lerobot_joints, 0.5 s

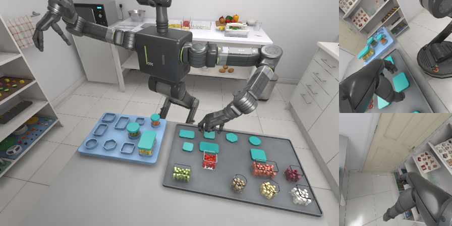R joints 121 64 -71 110 -98 110 -121, 411 -336 371, 0 0 -100, 94 -34 0, 96, tips 15 -12 123, 21 106 124, 4 106 125, -13 107 122, -28 104 102. L joints 82 111 -96 119 123 -61 -77, 235 411 44, 0 0 -100, -33 94 0, 65, tips 15 -6 124, 24 -86 126, 6 -87 125, -10 -40 66, -22 -39 59. Torso joints 277. Base. Camera 832 528 644, -66 -39 -65, -51 86 0
{"right_j1.pos": 120.6, "right_j2.pos": 64.3, "right_j3.pos": -71.3, "right_j4.pos": 109.8, "right_j5.pos": -98.1, "right_j6.pos": 110.4, "right_j7.pos": -121.2, "right_grip.pos": 100, "right_thumb_x.pos": 15.0, "right_thumb_y.pos": -12.0, "right_thumb_z.pos": 123.1, "right_index_x.pos": 21.1, "right_index_y.pos": 105.7, "right_index_z.pos": 124.2, "right_middle_x.pos": 4.0, "right_middle_y.pos": 106.3, "right_middle_z.pos": 125.3, "right_ring_x.pos": -12.5, "right_ring_y.pos": 106.7, "right_ring_z.pos": 121.6, "right_little_x.pos": -28.1, "right_little_y.pos": 104.4, "right_little_z.pos": 102.2, "left_j1.pos": 82.1, "left_j2.pos": 111.4, "left_j3.pos": -95.5, "left_j4.pos": 119.3, "left_j5.pos": 123.1, "left_j6.pos": -61.2, "left_j7.pos": -76.8, "left_grip.pos": 68, "left_thumb_x.pos": 14.9, "left_thumb_y.pos": -6.4, "left_thumb_z.pos": 124.5, "left_index_x.pos": 23.6, "left_index_y.pos": -86.4, "left_index_z.pos": 125.6, "left_middle_x.pos": 6.5, "left_middle_y.pos": -87.1, "left_middle_z.pos": 125.4, "left_ring_x.pos": -9.8, "left_ring_y.pos": -40.3, "left_ring_z.pos": 66.1, "left_little_x.pos": -21.6, "left_little_y.pos": -38.8, "left_little_z.pos": 59.0, "t1.pos": 276.9, "forward.pos": 0.0, "left.pos": 0.0, "turn_left.pos": 0.0}

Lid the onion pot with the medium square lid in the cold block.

{"right_j1.pos": 120.6, "right_j2.pos": 64.3, "right_j3.pos": -71.3, "right_j4.pos": 109.8, "right_j5.pos": -98.1, "right_j6.pos": 110.4, "right_j7.pos": -121.2, "right_grip.pos": 100, "right_thumb_x.pos": 14.9, "right_thumb_y.pos": -12.0, "right_thumb_z.pos": 123.1, "right_index_x.pos": 21.1, "right_index_y.pos": 105.6, "right_index_z.pos": 124.3, "right_middle_x.pos": 3.9, "right_middle_y.pos": 106.3, "right_middle_z.pos": 125.3, "right_ring_x.pos": -12.6, "right_ring_y.pos": 106.7, "right_ring_z.pos": 121.6, "right_little_x.pos": -28.2, "right_little_y.pos": 104.3, "right_little_z.pos": 102.2, "left_j1.pos": 81.0, "left_j2.pos": 110.1, "left_j3.pos": -98.9, "left_j4.pos": 118.4, "left_j5.pos": 122.6, "left_j6.pos": -57.4, "left_j7.pos": -79.2, "left_grip.pos": 68, "left_thumb_x.pos": 14.8, "left_thumb_y.pos": -6.5, "left_thumb_z.pos": 124.5, "left_index_x.pos": 24.0, "left_index_y.pos": -86.7, "left_index_z.pos": 125.6, "left_middle_x.pos": 6.5, "left_middle_y.pos": -87.1, "left_middle_z.pos": 125.4, "left_ring_x.pos": -9.8, "left_ring_y.pos": -40.3, "left_ring_z.pos": 66.2, "left_little_x.pos": -21.4, "left_little_y.pos": -38.8, "left_little_z.pos": 59.1, "t1.pos": 276.9, "forward.pos": 0.0, "left.pos": 0.0, "turn_left.pos": 0.0}
